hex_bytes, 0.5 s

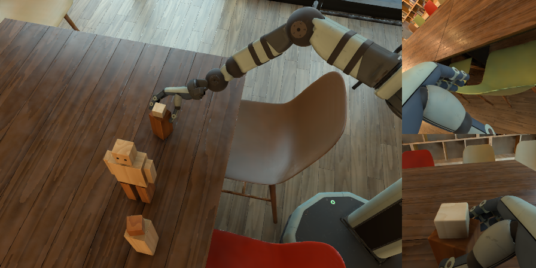R -115 802 563, -50 59 -63, -80 -5 60, 64, tips 13 1 104, 17 78 105, 3 77 105, -11 77 102. L 325 586 -339, 0 100 0, 85 0 53, 81, tips 13 10 103, 18 -89 104, 3 -89 105, -11 -90 102. Camera 901, 1 85 52, 100 -1 0

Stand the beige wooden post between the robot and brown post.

86E7854B97BC7FE8370007FF7907F080186A7F47FF86F8027FF8778038038037FE800800800000800800800800800800800800800800800800
